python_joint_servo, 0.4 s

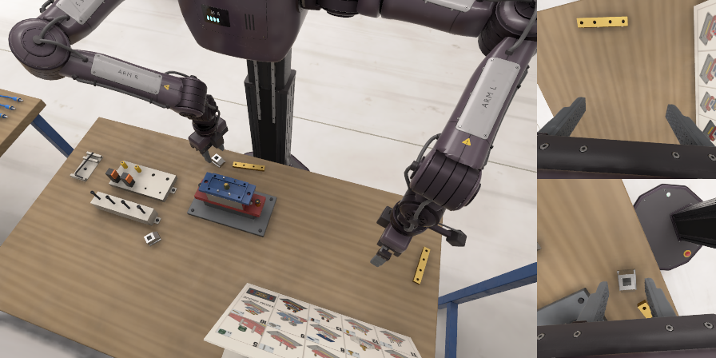R joints 82 17 -127 121 -59 -26 120, 242 -68 50, 0 -1 -100, -94 35 0, 48. L joints 109 79 -127 98 -71 1 1, 411 458 156, 0 0 -100, 96 -29 0, 108. Torso joints 870. Base. Camera 709 287 857, -46 -18 -87, -31 95 -3
right.servo_j([1.432, 0.294, -2.212, 2.112, -1.029, -0.449, 2.098])
right.gripper.move(0.048)
left.servo_j([1.903, 1.373, -2.222, 1.702, -1.241, 0.021, 0.015])
left.gripper.move(0.108)
torso.move(0.870)
base.move(0.000, 0.000, 0.000)

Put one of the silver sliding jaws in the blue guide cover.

right.servo_j([1.432, 0.296, -2.212, 2.113, -1.027, -0.449, 2.096])
left.servo_j([1.820, 1.435, -2.224, 1.452, -1.166, 0.079, -0.193])
